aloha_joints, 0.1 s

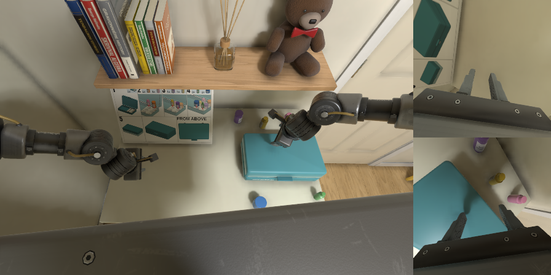R joints 63 51 -100 106 -46 -43 74, 489 -337 933, 38 -4 -92, 77 -54 34, 74. L joints 65 35 -117 108 -39 -50 53, 436 221 886, 37 -4 -93, -93 7 -37, 32. Torso joints 940. Base. Head -6 60. Camera 116 -7 1618, 49 -5 -87, -10 -99 0
[1.130, 0.613, -2.048, 1.890, -0.678, -0.878, 0.929, 0.29, 1.094, 0.895, -1.748, 1.854, -0.809, -0.746, 1.293, 0.67, 0.940, 0.000, 0.000, 0.000, -0.101, 1.052]

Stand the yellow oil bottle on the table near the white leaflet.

[1.130, 0.613, -2.048, 1.890, -0.678, -0.878, 0.929, 0.29, 1.069, 0.887, -1.710, 1.828, -0.785, -0.767, 1.409, 0.67, 0.940, 0.000, 0.000, 0.000, -0.100, 1.051]
